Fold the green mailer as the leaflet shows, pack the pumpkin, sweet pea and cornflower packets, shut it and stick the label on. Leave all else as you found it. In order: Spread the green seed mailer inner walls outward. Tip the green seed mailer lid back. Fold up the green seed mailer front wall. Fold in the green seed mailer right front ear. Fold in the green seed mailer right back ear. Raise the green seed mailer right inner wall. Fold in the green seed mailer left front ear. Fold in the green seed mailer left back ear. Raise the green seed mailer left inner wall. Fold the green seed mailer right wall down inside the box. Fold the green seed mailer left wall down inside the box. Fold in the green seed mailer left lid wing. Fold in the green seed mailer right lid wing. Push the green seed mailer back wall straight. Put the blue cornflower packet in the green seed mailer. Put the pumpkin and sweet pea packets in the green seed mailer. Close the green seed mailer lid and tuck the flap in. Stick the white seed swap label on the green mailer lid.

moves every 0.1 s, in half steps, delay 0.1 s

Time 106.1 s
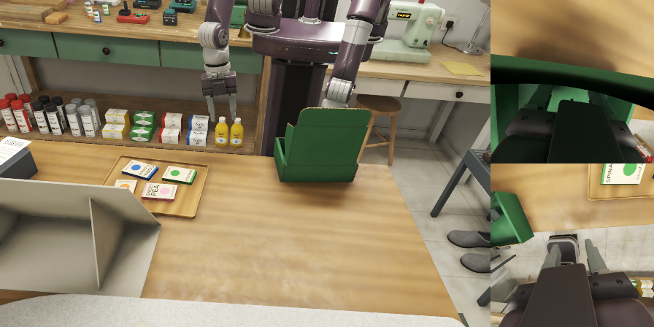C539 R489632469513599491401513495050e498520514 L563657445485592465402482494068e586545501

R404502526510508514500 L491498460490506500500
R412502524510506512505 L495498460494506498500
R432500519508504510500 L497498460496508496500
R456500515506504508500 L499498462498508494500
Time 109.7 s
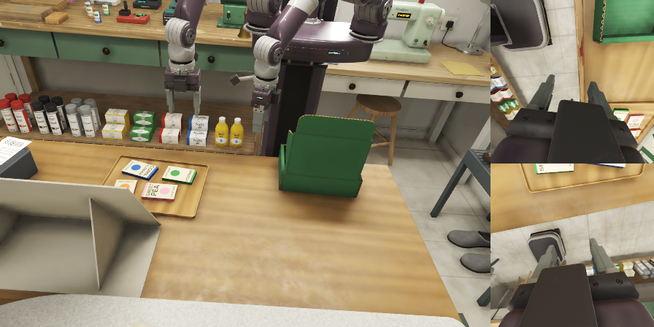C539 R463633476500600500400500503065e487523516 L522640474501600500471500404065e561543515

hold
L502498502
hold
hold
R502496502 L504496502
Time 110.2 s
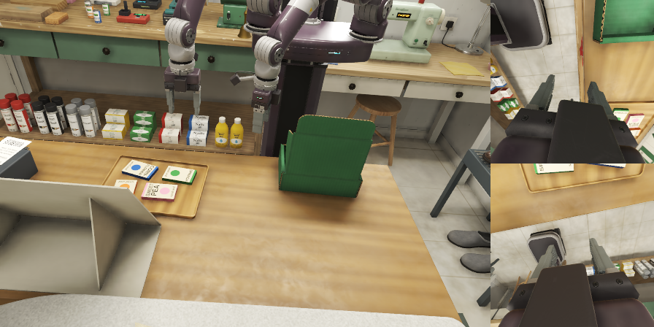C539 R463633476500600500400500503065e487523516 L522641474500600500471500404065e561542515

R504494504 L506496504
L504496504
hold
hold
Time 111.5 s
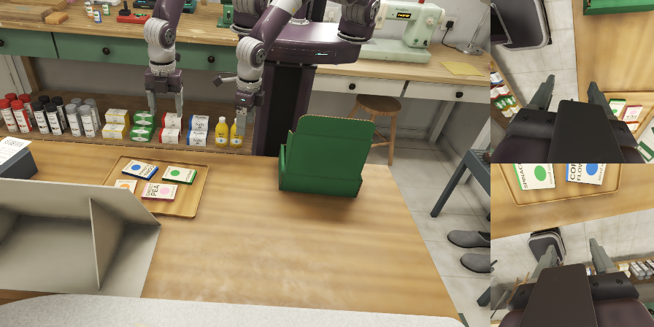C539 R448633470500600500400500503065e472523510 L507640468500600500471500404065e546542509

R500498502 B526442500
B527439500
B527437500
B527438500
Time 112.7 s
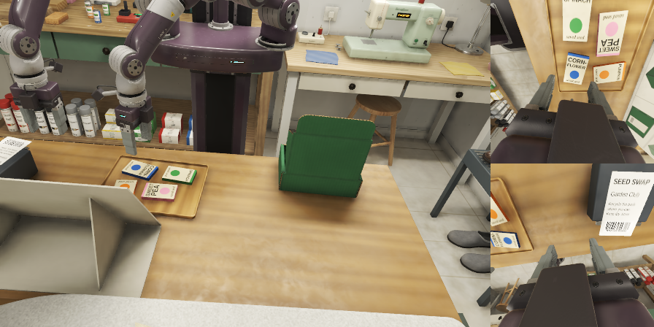C539 R377633440501600500400501503065e402522481 L436640438500600500471500404065e476541480

B503493500
hold
hold
hold
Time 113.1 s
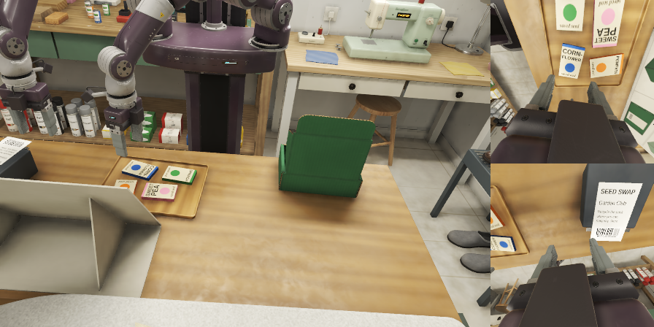C539 R373633439500600500400500503065e398522479 L433640437500600500471500404065e472541478

hold
L502514502
L506532506500502500500
L510550506
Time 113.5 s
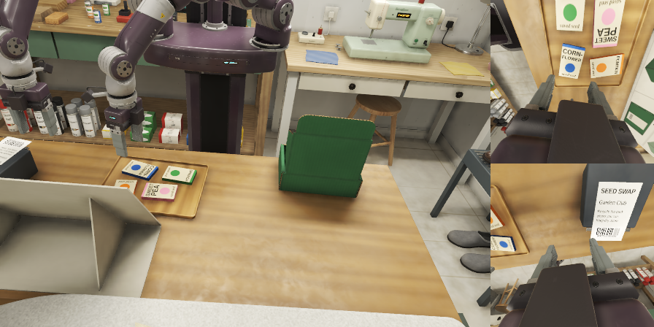C539 R373633439501600500400501503065e398523479 L433641437500600500471500404065e472543478

L510560506500502500500
L508558506
L504550504
L502542502
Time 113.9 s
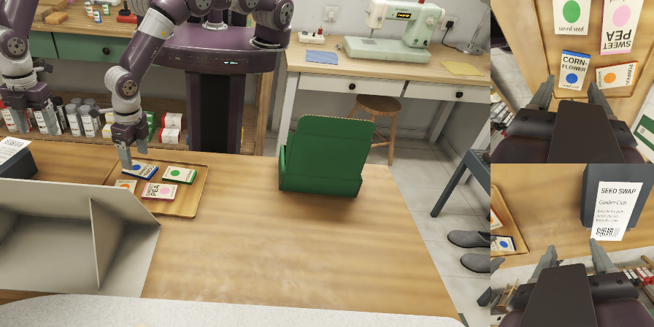C539 R373633439500600500400500503065e398523479 L434654438500600500470500405065e471550476

L502532502
L502516502
hold
hold
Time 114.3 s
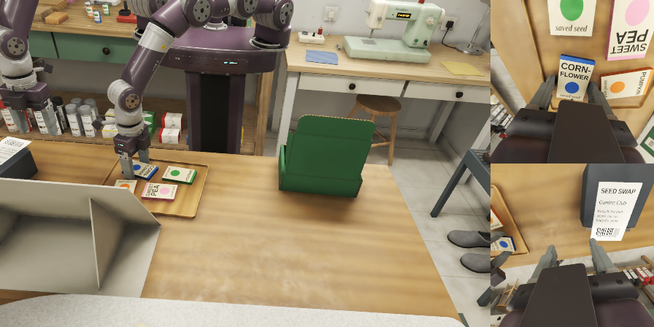C539 R373633439500600500400500503065e398523479 L434661438500600500470500405065e470556476

L502498502500500500478
hold
hold
hold
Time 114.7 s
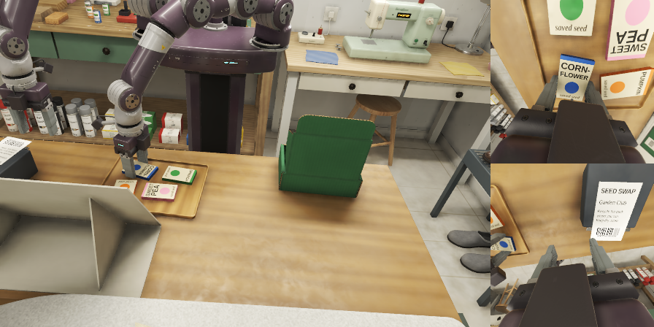C539 R373633439500600500400500503065e398523479 L434661438500600500470500405053e470556476

R506498502 L502494502
R518500496 L502478502
R534502489500498500500 L502458502
R556508479 L504432502
R577512471500498500500 L506412504500502500500
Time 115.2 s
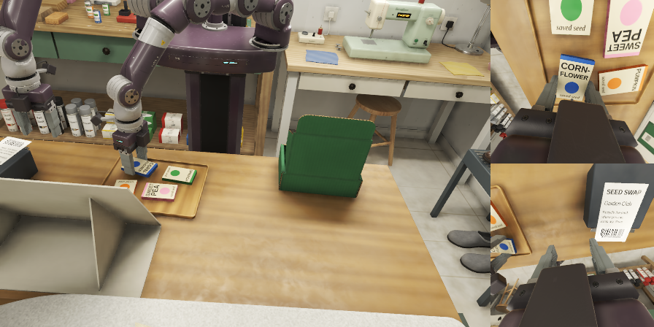C539 R377633437500600500400500502065e400523478 L434657438500600500470500405053e470553476

R589514468500496500500 L522406512500512500500
R595514466 L540416521500522498500
R597514466498496500500 L555442529502530498500
R597514464498496498500 L561466533502534498500
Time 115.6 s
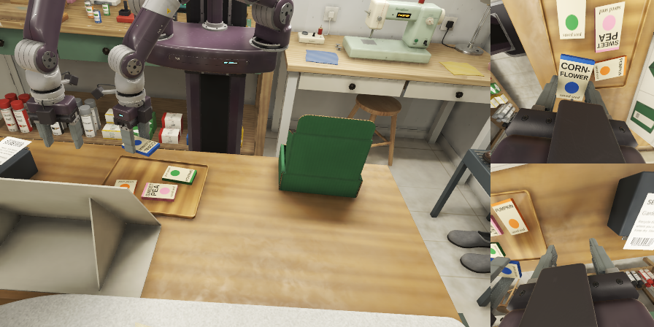C539 R394637430500600501400500500065e410525472 L438638440500600499462499408053e475535480

R597514464498496498500 L565482535502538498500
R597514464500496498500 L567490535502538498500
R593514466500496498500 L567494535500538498500
R585514470 L567494535500538498500
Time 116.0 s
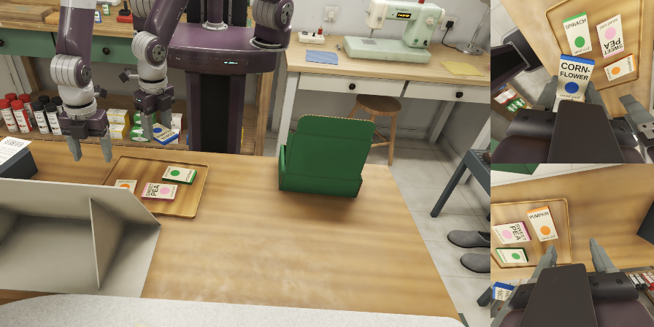C539 R415640422500600501400500497065e421529466 L451633447500600500438500421053e482524483

R564510477498498500500 L569492533500538498500
R544506485 L573492531502538498500
R524500492 L582494527502538498500
R508498498 L590496524500536498500
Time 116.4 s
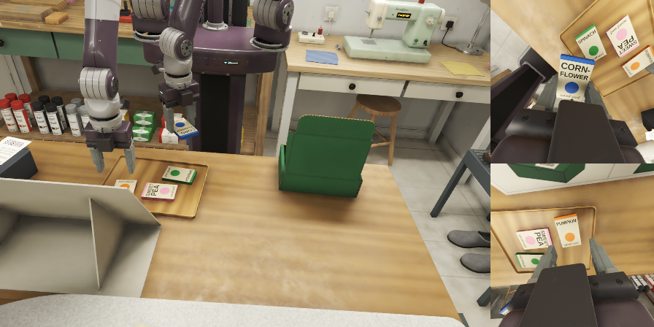C539 R429643417499600501400499495065e430533463 L466632454500600500419499442053e490516486

L598498516500534498500
L606498510500534498500
L612498504500532498500
L612498498500530498500
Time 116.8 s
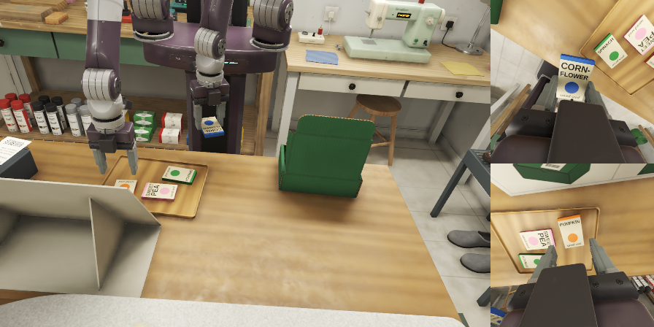C539 R430643416500600500400500495065e430533463 L486632457499600500406499465053e501511486

L612500498500530498500
L612500498500528496500
L608500500500528496500
L598500500500526498500
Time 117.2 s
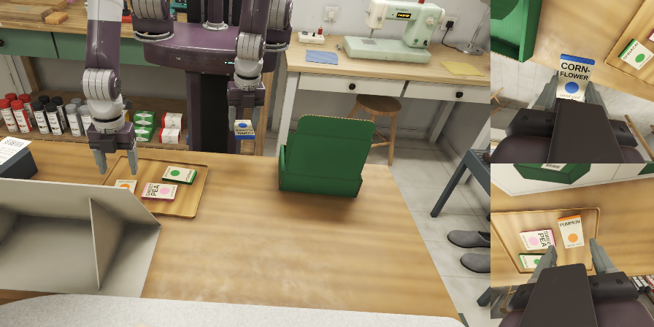C539 R430643416500600500400500495065e430533463 L510631456499600500401499487053e516509484

L576498501500520498500
L552498501500512496500
L528500500500506496500
hold
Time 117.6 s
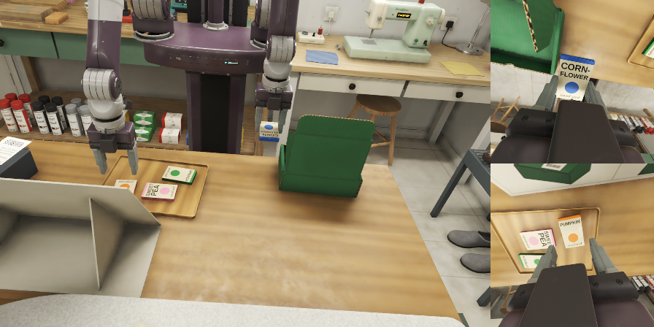C539 R430643416500600500400500495065e430533463 L527631456499600500400499501053e526509483

L500498502
hold
L500498502
hold
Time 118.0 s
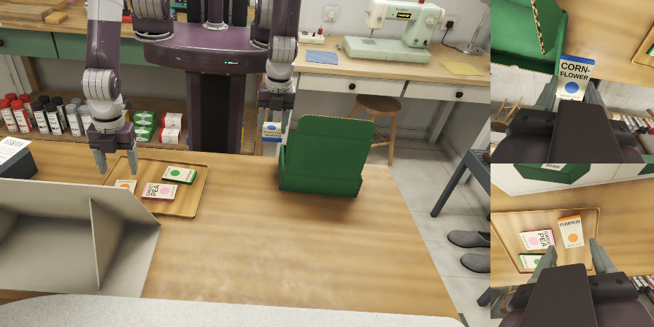C539 R430643416500600500400500495065e430533463 L528631456500600500400500502053e526509483

hold
R498500502 L498500500
hold
R498498502
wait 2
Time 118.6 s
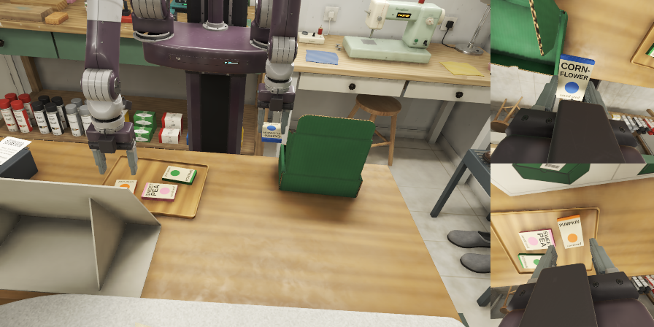C539 R429643416500600500400500495065e430534463 L528632456500600500400500502053e526509483

R500512500500498500500
R500528500
R500542502
R500550500 L500498502
